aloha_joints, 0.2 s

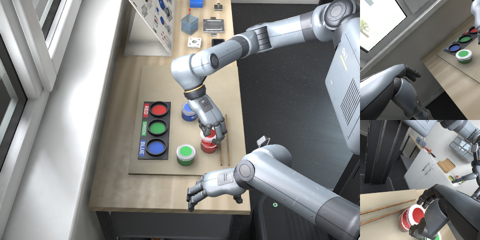R joints 40 36 -35 106 92 -96 -64, 463 -44 852, 0 2 -100, -59 80 2, 52, tips 16 9 123, 26 77 124, 6 78 124, -13 42 57. L joints 54 98 -57 129 -114 53 -126, 471 219 911, 1 0 -100, -100 9 -1, 96, tips 17 13 122, 29 -106 123, 6 -107 125, -18 -107 121. Torso joints 590. Camera 565 736 1818, -1 -65 -76, -100 1 0
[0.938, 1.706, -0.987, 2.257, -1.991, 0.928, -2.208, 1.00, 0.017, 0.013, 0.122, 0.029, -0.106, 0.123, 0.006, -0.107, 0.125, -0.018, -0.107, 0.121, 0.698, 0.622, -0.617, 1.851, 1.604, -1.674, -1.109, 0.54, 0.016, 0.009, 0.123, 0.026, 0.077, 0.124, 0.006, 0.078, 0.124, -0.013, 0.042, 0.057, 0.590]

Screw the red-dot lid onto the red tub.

[0.937, 1.707, -0.987, 2.256, -1.990, 0.925, -2.209, 1.00, 0.017, 0.013, 0.122, 0.029, -0.106, 0.123, 0.006, -0.107, 0.125, -0.018, -0.107, 0.121, 0.694, 0.619, -0.619, 1.848, 1.599, -1.667, -1.111, 0.39, 0.018, 0.036, 0.119, 0.025, 0.065, 0.122, 0.006, 0.067, 0.121, -0.013, 0.042, 0.058, 0.590]
